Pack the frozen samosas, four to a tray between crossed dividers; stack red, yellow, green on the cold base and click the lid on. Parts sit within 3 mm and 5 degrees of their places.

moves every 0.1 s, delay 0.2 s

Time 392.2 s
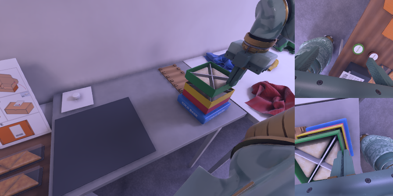C545 R571567341495600503551505414002e622540293 L390572195500600500435500576110e408538128 E460546

R502504500501500503500
R501503499
R500502500501500502500
R500502500
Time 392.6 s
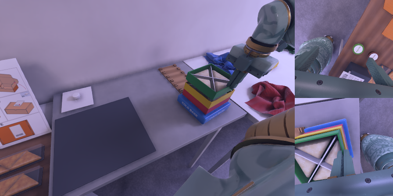C545 R572570341493600504551507414002e623542290 L390572195500600500435500576110e408538128 E460546

R501502499
R502500499
R503499499
R502500499500500499500
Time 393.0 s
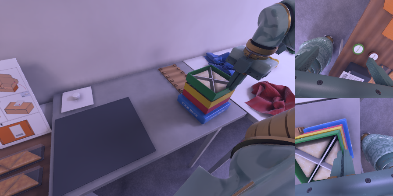C545 R572572340492600504551508414002e623543289 L390572195500600500435500576110e408538128 E460546

R500500500500500497500
R498500500499500497500
R498500500499500497500
R500501500
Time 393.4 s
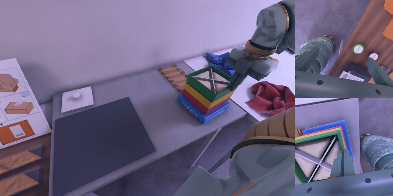C545 R573572340495600503551506414002e623542289 L390572195500600500435500576110e408538128 E460546

R500501500
hold
R499500499500500500514
hold
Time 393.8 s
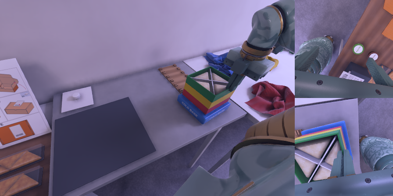C545 R573573340497600502551504414002e623541290 L390572195500600500435500576110e408538128 E460546

hold
R501499500
hold
hold
